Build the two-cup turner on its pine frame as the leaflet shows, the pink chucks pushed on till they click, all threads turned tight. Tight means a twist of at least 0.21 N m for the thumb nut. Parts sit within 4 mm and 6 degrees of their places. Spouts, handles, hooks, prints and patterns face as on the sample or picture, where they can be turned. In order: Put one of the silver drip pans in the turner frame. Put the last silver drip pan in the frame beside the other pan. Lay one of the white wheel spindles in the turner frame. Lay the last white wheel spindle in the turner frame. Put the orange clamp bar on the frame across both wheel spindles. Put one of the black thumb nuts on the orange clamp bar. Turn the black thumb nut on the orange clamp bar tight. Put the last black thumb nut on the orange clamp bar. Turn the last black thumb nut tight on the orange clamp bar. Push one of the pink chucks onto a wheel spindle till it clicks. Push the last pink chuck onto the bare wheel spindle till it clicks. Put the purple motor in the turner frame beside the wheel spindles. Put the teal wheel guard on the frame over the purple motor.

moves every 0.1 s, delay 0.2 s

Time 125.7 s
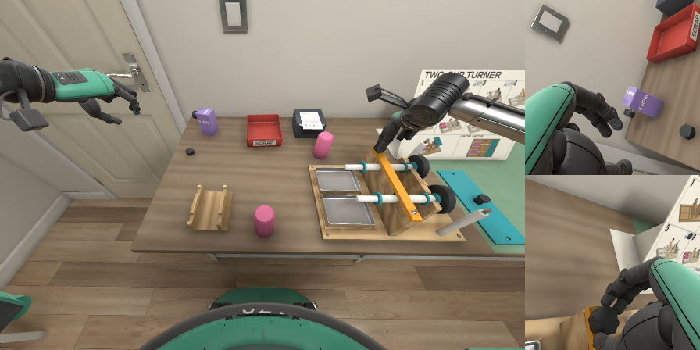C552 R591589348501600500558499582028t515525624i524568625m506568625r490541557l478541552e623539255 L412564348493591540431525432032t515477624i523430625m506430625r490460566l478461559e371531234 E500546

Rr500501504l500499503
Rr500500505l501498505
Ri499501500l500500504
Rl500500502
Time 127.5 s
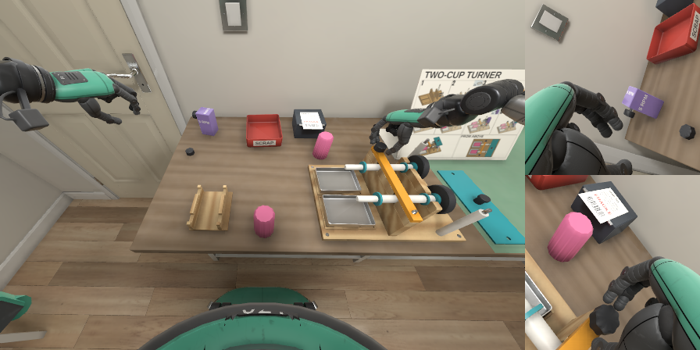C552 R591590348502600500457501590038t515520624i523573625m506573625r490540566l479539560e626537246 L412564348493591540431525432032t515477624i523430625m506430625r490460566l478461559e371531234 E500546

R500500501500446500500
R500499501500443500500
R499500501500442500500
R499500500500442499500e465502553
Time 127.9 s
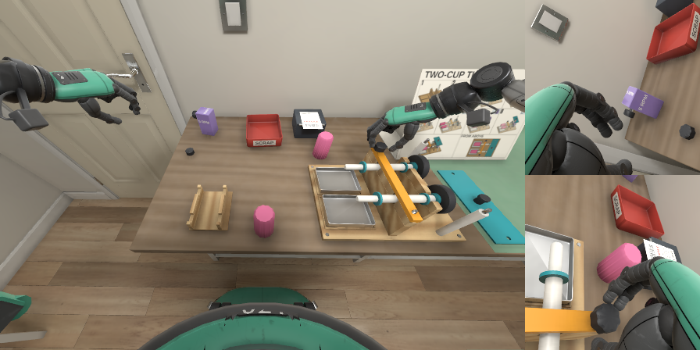C552 R591589348501600500408501539038t515520624i523573625m506573625r490540566l479539560e622539257 L412564348493591540431525432032t515477624i523430625m506430625r490460566l478461559e371531234 E500546

R499500500500442499500
R499499500500447499500t500504500i500496500m500496500
R499499500499456499500
R500499499499471498500i500496500
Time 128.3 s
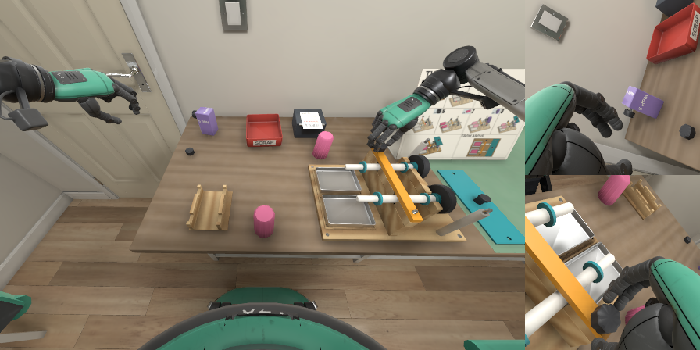C552 R590589348499600501409500459038t515520624i523573625m506573625r490540566l479539560e609541277 L412564348493591540431525432032t515477624i523430625m506430625r490460566l478461559e371530234 E500546

Rt500503500i500496500m500496500
R501501499500505498500t500503500i500496500m500496500
R502501500500521499500i500499500
R502501500500537500500t500503500i500501500m500499500e529502474
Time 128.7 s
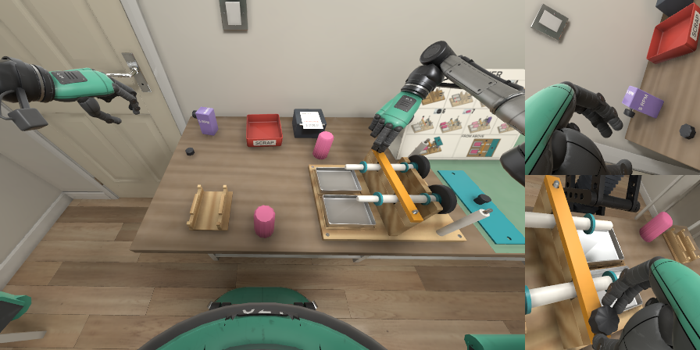C552 R590589348500600500427500432029t515524624i523568625m506568625r490540566l479539560e599540286 L412564348493591540431525432032t515477624i523430625m506430625r490460566l478461559e372530234 E500546

R502501500500549500500t500503500m500501500
R501500499500556501500t500499500i500499500m499500500
R501499499501559501500t500504499i500496499m500496499r500500499l500500499
R501499499501559501500t501510498i499493499m500493498r500500497l501500497
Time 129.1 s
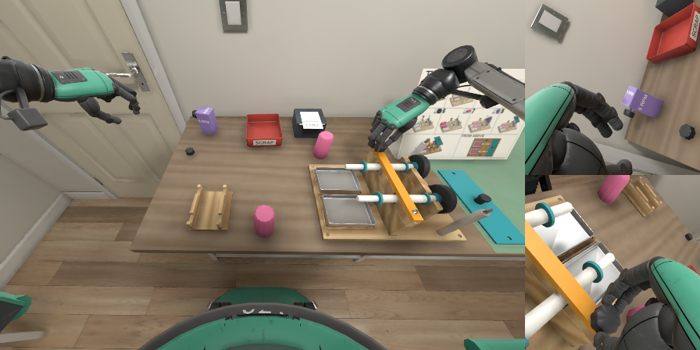C552 R590589348502600500402501479027t515527624i524569625m507569625r490540566l479539560e609541277 L412564348493591540431525432032t515477624i523430625m506430625r490460566l478461559e371530234 E500546

R501499499501559501500t501515496i499491498m500492497e527488449
R500499499501557501500r500500497
R500499499501553501500i499491498m499492498r500500497l501501497
R500499500501549501500t502513497
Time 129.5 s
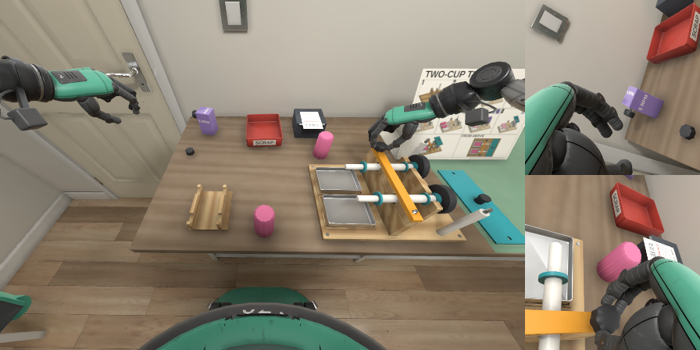C552 R591589348502600499418502558023t515529624i524568625m506566625r490540563l479539557e622539257 L412564348493591540431525432032t515477624i523430625m506430625r490460566l478461559e371531234 E500546

R499499500501547500500r500500497
R499499500501547500500r500500497l500500498
R499500500501549501500
R500500500500552501500t503514496r500501497l500500498
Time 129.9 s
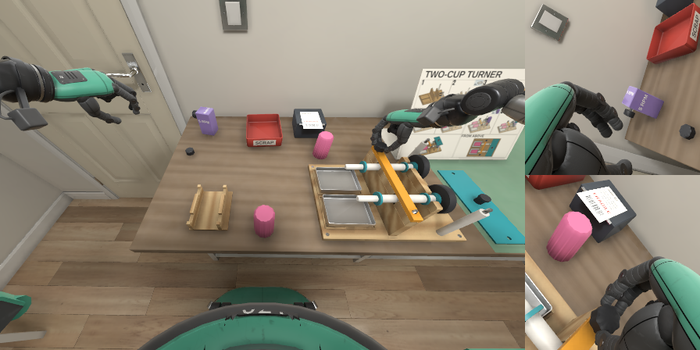C552 R591589348501600499474501597022t514528624i524567625m506565625r490540560l479540554e626536246 L412564348493591540431525432032t515477624i523430625m506430625r490460566l478461559e371531234 E500546

R500499501500550500500
R500499501500543499500t503513496i499493498
R500499501500529499500t501507498i499497499m500497499r499500500
R500499501500514500500t500501500i500501500m500501500r500499501l500500501
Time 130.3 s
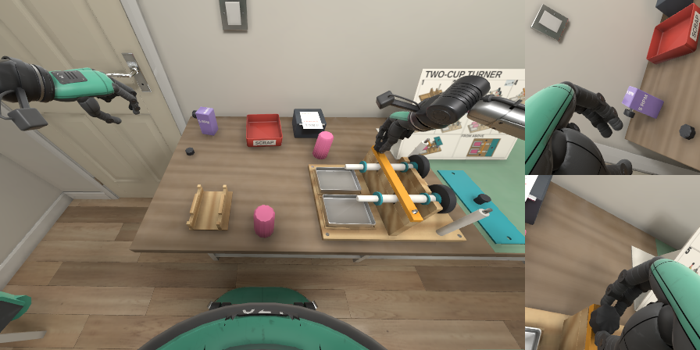C552 R590589348500600500541500591022t514528624i524566625m506565625r491541557l479540552e625538250 L412564348493591540431525432032t515477624i523430625m506430625r490460566l478461559e371531234 E500546

Rt500499500i500502500m500502500
Ri500503500m500502500
Rt501499500i500503500m500503500
Rt501498500i500504500m500504500
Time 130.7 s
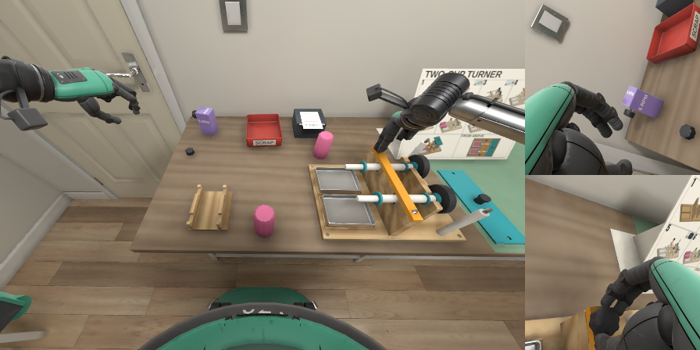C552 R590589348500600500558500582026t513525624i524568625m506566625r490540558l479540553e623539255 L412564348493591540431525432032t515477624i523430625m506430625r490460566l478461559e371530234 E500546

Rt501495500i500504500m500506500r500500503l500500502
Rt501495500r500500504l500500503
Rm501503500r500499504
Rt501499500r500500502
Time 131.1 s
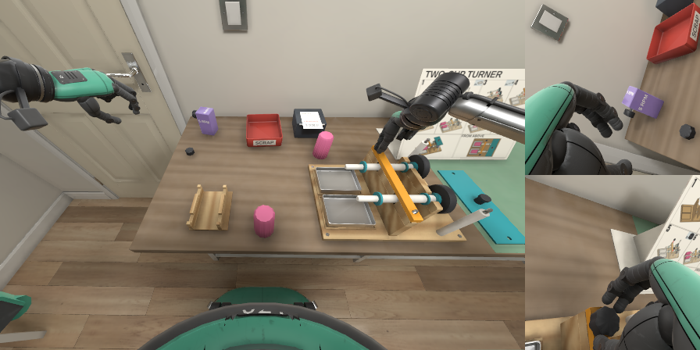C552 R590589348500600500558500582034t514522624i524572625m506571625r491540560l479540554e623539255 L412564348493591540431525432032t515477624i523430625m506430625r490460566l478461559e371530234 E500546

Rr500500502l500500502
Rr500500502
hold
Rr500500502l500500502
hold
R500500499500491500500r499501502l501499502
R500500499500478500500
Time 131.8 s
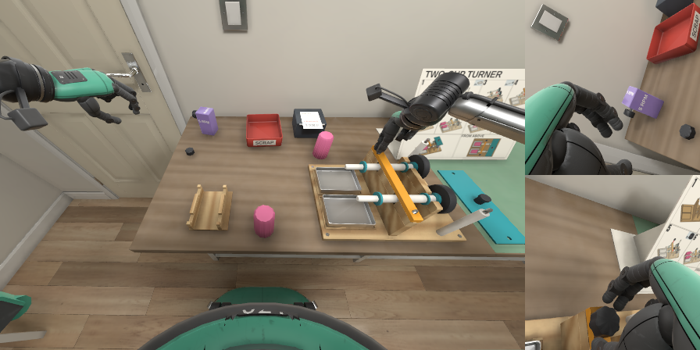C552 R590589348500600500558500582038t515520624i524573625m507573625r491540564l478540558e623539255 L412564348493591540431525432032t515477624i523430625m506430625r490460566l478461559e371530234 E500546

R501500499500465500500
R501500500500455500500
R501499500500450500500
R501499500501451500500
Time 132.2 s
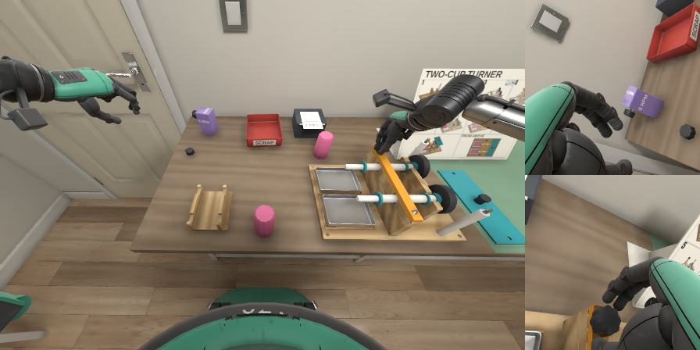C552 R590589348501600499533501594038t515520624i524573625m507573625r490540566l479539560e625538250 L412564348493591540431525432032t515477624i523430625m506430625r490460566l478461559e371530234 E500546

R501499500501453501500e501496498
R501499501500453501500
R500499502500452501500
R500501501500450500500
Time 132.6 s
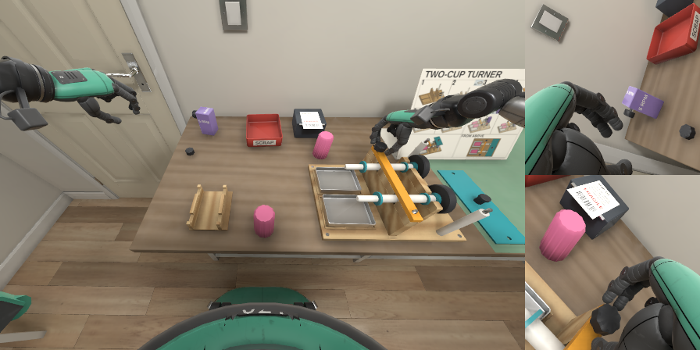C552 R591590347501600499466501594038t515520624i524573625m507573625r490540566l479539560e626536246 L412564348493591540431525432032t515477624i523430625m506430625r490460566l478461559e371530234 E500546

R500500500501446500500
R500499500501443500500
R499499500500442500500
R499500501499441500500e463501554
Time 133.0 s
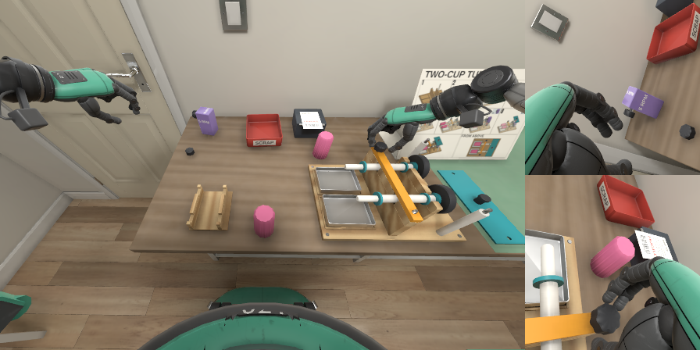C552 R591590348501600500413501549038t515520624i524573625m507573625r490540566l479539560e622539257 L412564348493591540431525432032t515477624i523430625m506430625r490460566l478461559e371530234 E500546

R499500501499441499500
R499499501500447499500t500505500i500495500m500495500
R499499499500456498500
R500498499500469498500i500495500m500495500
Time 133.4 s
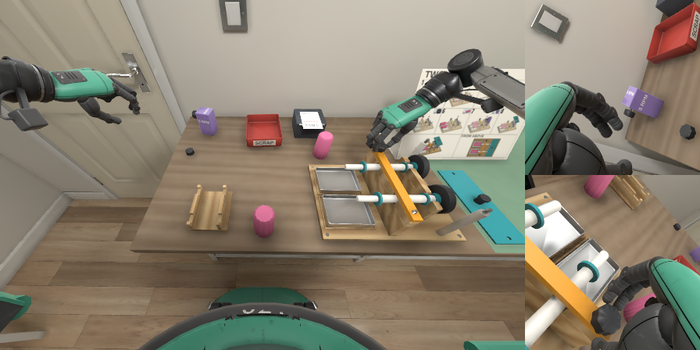C552 R590590348499600500405499470038t515520624i524573625m507573625r490540566l479539560e609541277 L412564348493591540431525432032t515477624i523430625m506430625r490460566l478461559e371530234 E500546

R501499500499485498500t500504500i500495500m500495500
R502500500499503499500t500504500i500495500m500495500
R501500500500520499500t500499500i500498500m500495500
R501500499500536499500t500503499i499498499m500498499e530503474
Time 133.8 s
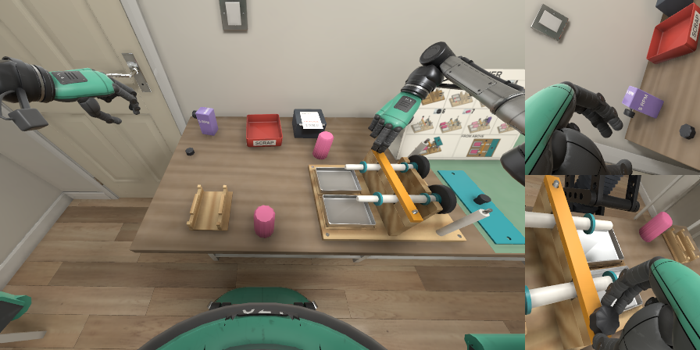C552 R590589348500600500428500431028t515525624i524567625m507567625r490540566l479539560e598540287 L412564348493591540431525432032t515477624i523430625m506430625r490460566l478461559e371531234 E500546

R502501499500548500500t501509498i499496499m499495498r500500497l500500498
R502501500500556500500t502516496i499493498m499494497l501500497
R502500500501559500500i499493498m499492497e540498447
R501500500501559501500t501514497i499492498m500491497r500500497l501501497
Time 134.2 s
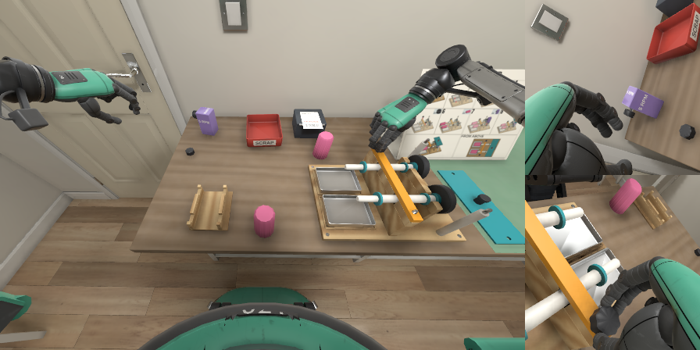C552 R590590348501600499405501468025t515526624i524566625m507566626r490540566l479539559e608541278 L412564348493591540431525432032t515477624i523430625m506430625r490460566l478461559e371531234 E500546

R501500499501559501500
R501500499501557501500r500500497l500500498
R501500499501553501500r500500497l500500498
R501500500501550501500
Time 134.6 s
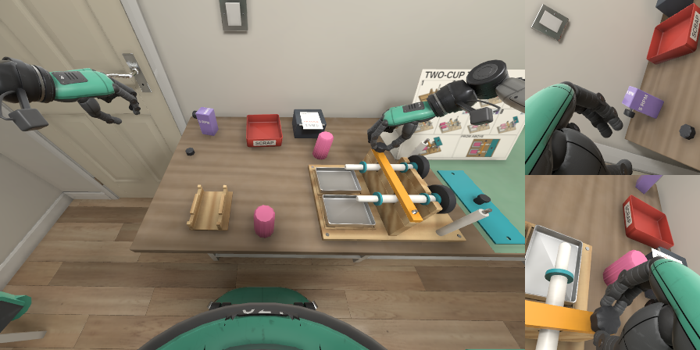C552 R590590348501600499412501547023t516527624i524566625m506566625r490540562l479540556e622539258 L412564348493591540431525432032t515477624i523430625m506430625r490460566l478461559e371531234 E500546

R500500500501548500500i498492498r500501497l500501498
R500500499500547500500
R500500500500548500500
R500500500500550500500t501514496r500501498l500501498
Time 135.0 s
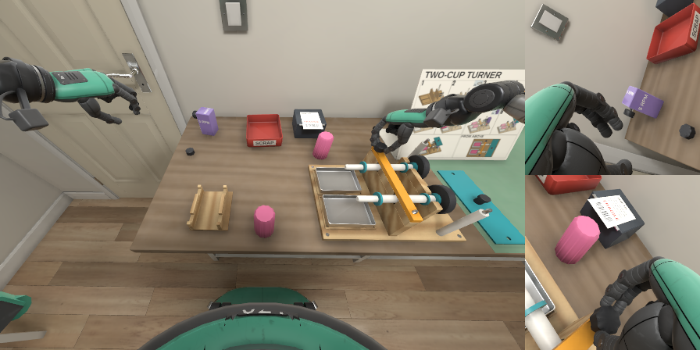C552 R591590348501600499465501593023t515527624i524566625m507566626r490540559l479540554e626537246 L412564348493591540431525432032t515477624i523430625m506430625r490460566l478461559e371531234 E500546

R500500500501549500500e494503520
R500500500501544500500
R501499500500532500500t501508498i499496499m500495498
R501499500500516500500t500501500i500499500m500499500r500500501l500499501
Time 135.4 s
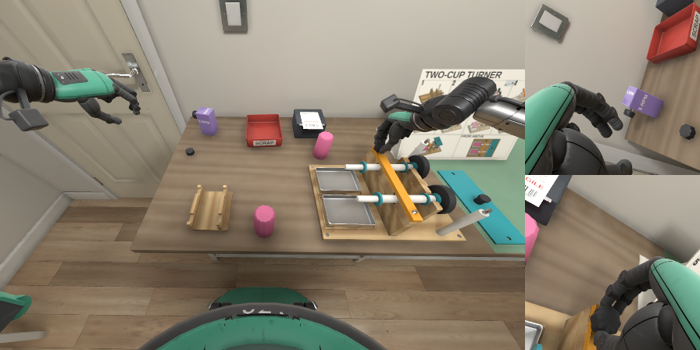C552 R590590348500600500532500595023t515527624i524566625m507566626r490541557l478541551e625537250 L412564348493591540431525432032t515477624i523430625m506430625r490460566l478461559e371531234 E500546

Rt500499500i500501500m500501500
Rt500499500i500502500m500502500
Rt500499500i500503500m500503500
Rt500498500i500503500m500503500
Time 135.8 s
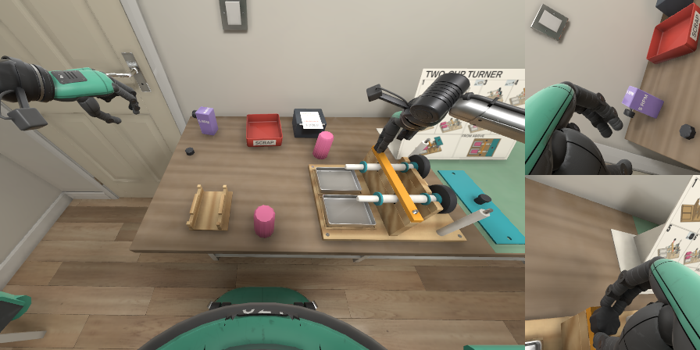C552 R590589348500600500558500582026t515525625i524566626m507567626r490541557l478540552e623538255 L412564348493591540431525432032t515477624i523430625m506430625r490460566l478461559e371530234 E500546

Rt500495500i500506500m500506500r500500502l501500502
Rt500495500l501498503
Rt500497500i500503500r500499506l501499505
Rr500500504
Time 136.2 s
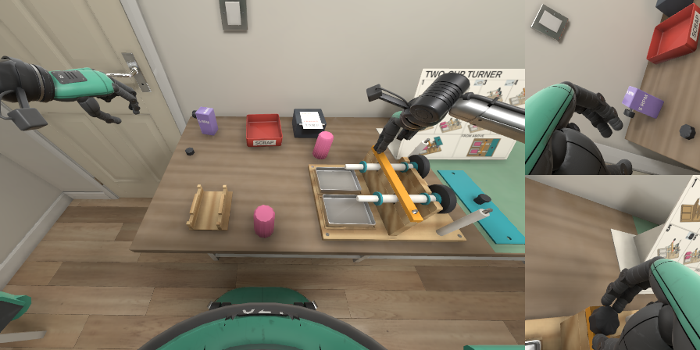C552 R590589348501600500557500582032t515523625i524570626m507570626r490541558l478540552e623538255 L412564348493591540431525432032t515477624i523430625m506430625r490460566l478461559e371530234 E500546

Rr500500504
Rr500500502l500500502
Rr500500502
Rl500500502
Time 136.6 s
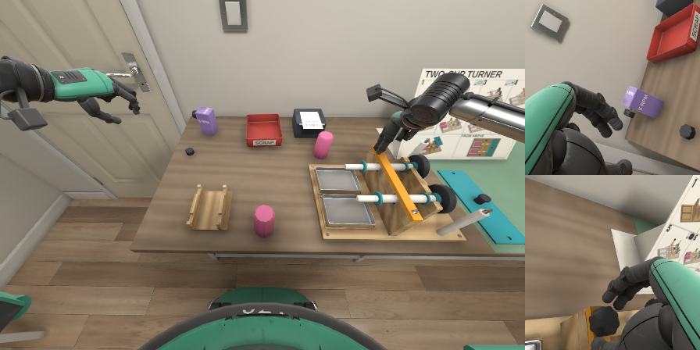C552 R590589348500600500557500582038t515520624i524573626m507574626r490541564l479539558e623538255 L412564348493591540431525432032t515477624i523430625m506430625r490460566l478461559e371530234 E500546

Rr500500502
R500500500500494500500r500499501
R500500500500481500500
R500500499500467500500
R501500499500457500500
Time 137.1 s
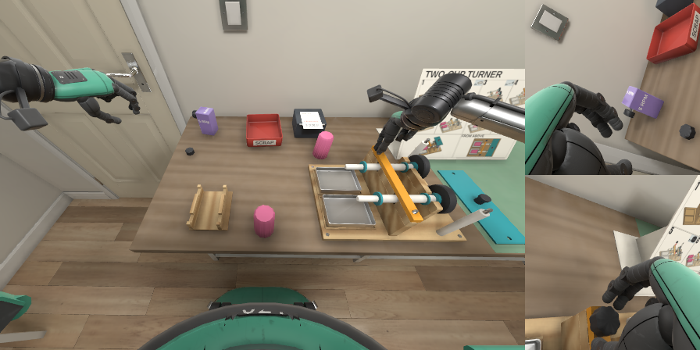C552 R590589348500600500552500585038t515520624i524573626m507574626r490541566l478539559e623538255 L412564348493591540431525432032t515477624i523430625m506430625r490460566l478461559e371530234 E500546

R501500499500451500500m500499500
R501500500501451500500
R501499501501452500500
R501499501501453500500
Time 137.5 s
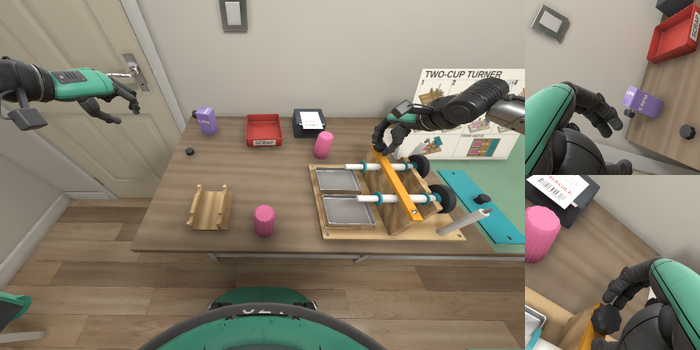C552 R590590347501600499494501600038t515520625i524573626m507574626r490540566l479539559e626536247 L412564348493591540431525432032t515477624i523430625m506430625r490460566l478461559e371530234 E500546

R500499501500452500500
R500500501500451500500e491506527
R500500501500447500500
R500499501501444500500
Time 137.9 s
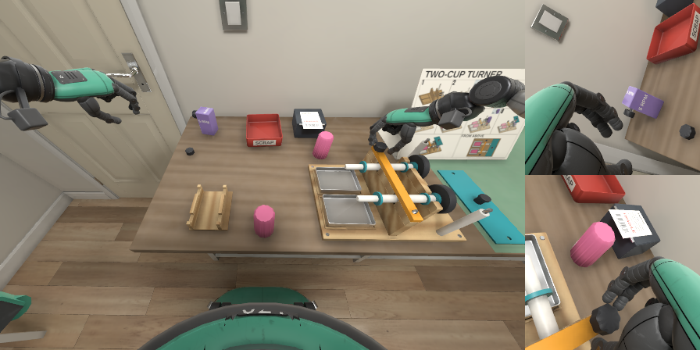C552 R590590348502600500433501574038t515520624i524573626m507573626r490540566l479539559e625537249 L412564348493591540431525432032t515477624i523430625m506430625r490460566l478461559e371530234 E500546

R499500500500442500500e473508551
R499500500500441500500
R499500501500441499500
R499500500500445499500t500505500i500495500m500495500e459496548
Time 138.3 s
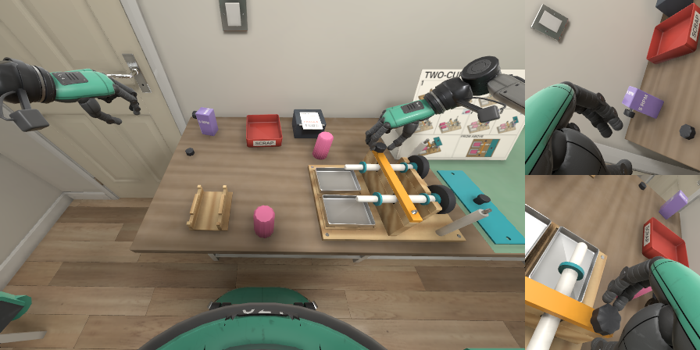C552 R590590348500600501400500505038t515520625i524573626m507573626r490540566l479539559e618541265 L412564348493591540431525432032t515477624i523430625m506430625r490460566l478461559e371531234 E500546

R499499500499454498500m500494500
R500499499499467498500t500505500i500494500m500494500
R501500499499482498500t500505500i500494500m500494500
R502500499500499499500t500504500i500494500m500494500
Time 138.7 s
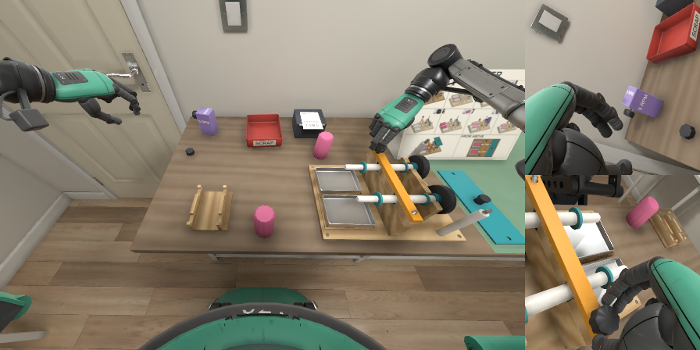C552 R590590348499600501421500438029t515524625i524569626m507568626r490540566l479539559e602540283 L412564348493591540431525432032t515477624i523430625m506430625r490460566l478461559e371531234 E500546

R502500500500517499500t500502499i499498499m500498499
R502501500500533499500t501513496i498493497m499493496r500500499l500500499e526502478
R502501500500546500500t503524492i498488496m499488494r500500497l501500497
R502500499500555500500t504529490i498485496m499486494
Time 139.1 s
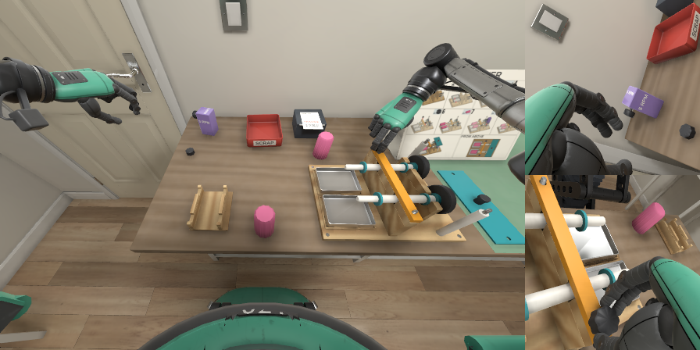C552 R590590348500600500418500443025t515526624i524567626m507566626r490540566l479539559e601540285 L412564348493591540431525432032t515477624i523430625m506430625r490460566l478461559e372531234 E500546

R502499499500559501500t504527490r500500497
R501499499501559501500i498484495m499486494r500500497l501501497e535494446
R501500499501559501500
R500500499501558501500r500500497
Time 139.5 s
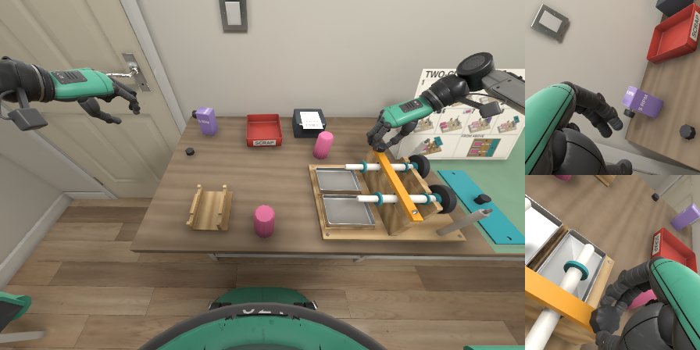C552 R590590348501600500401501514021t514529624i524566626m506565625r490540562l479539557e615541269 L412564348493591540431525432032t515477624i523430625m506430625r490460566l478461559e371531234 E500546

R500500499501554501500i497484495r500500497l500500498
R500500499501550501500
R499499499500548501500t505526490m500487495r499501498l500500498
R499500499500547500500
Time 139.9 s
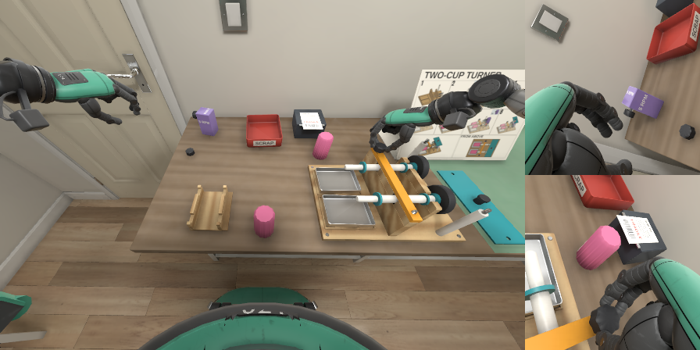C552 R591590348501600500439501580021t514529624i525566625m505564625r491540559l479540553e625538251 L412564348493591540431525432032t515477624i523430625m506430625r490460566l478461559e371531234 E500546

R499500499500548500500
R499500499500550500500r500501499l500501499
R498500500500550500500
R499499500501544500500e492504524
